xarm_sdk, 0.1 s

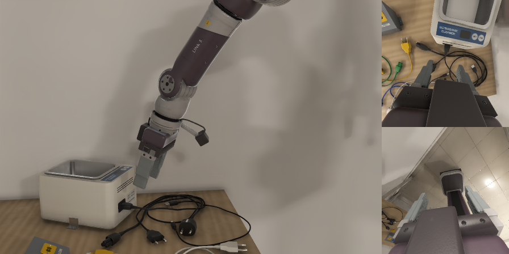R 408 65 262, 0 0 -100, 0 -100 0, 94. L 58 708 125, -5 33 -94, 99 16 0, 60. Camera -632 259 415, 88 43 -21, 44 -90 0
right.set_servo_cartesian([408.2, 65.3, 261.6, 179.8, 0.1, 0.0])
right.set_gripper_position(850)
left.set_servo_cartesian([57.6, 708.2, 124.9, 179.9, -19.7, 99.1])
left.set_gripper_position(541)

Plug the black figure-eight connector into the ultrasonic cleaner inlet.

right.set_servo_cartesian([408.2, 65.9, 261.9, 179.9, 0.0, 0.0])
left.set_servo_cartesian([59.3, 696.6, 138.7, 179.9, -20.7, 99.2])
